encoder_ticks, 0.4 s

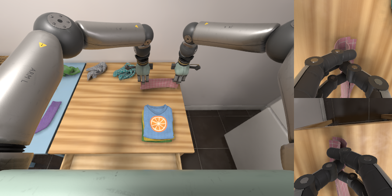R joints 101 24 -117 75 -67 11 -37, 654 -189 899, 10 0 -99, -99 1 -10, 0, tips 0 -7 143, 23 -14 139, 0 10 148, -23 -5 143. L joints 101 0 -120 62 -65 18 -25, 652 22 900, 10 0 -100, 100 1 10, 0, tips 0 4 144, 23 10 139, 0 -12 147, -23 3 144. Torso joints 728. Base. Head 0 54. Camera 129 -1 1444, 58 0 -82, 0 -100 0
3195,2319,714,2897,1290,2168,1625,0,0,-7,143,23,-14,139,0,10,148,-23,-5,143,3193,2053,678,2752,1311,2254,1760,0,0,4,144,23,10,139,0,-12,147,-23,3,144,728,0,0,2048,2049,2667

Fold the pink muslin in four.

3183,2351,719,2963,1304,2125,1656,0,0,17,128,23,-14,139,0,-11,139,-23,-14,138,3184,2083,691,2826,1321,2203,1798,0,0,-22,126,23,10,139,0,9,139,-23,13,138,728,0,0,2048,2050,2667
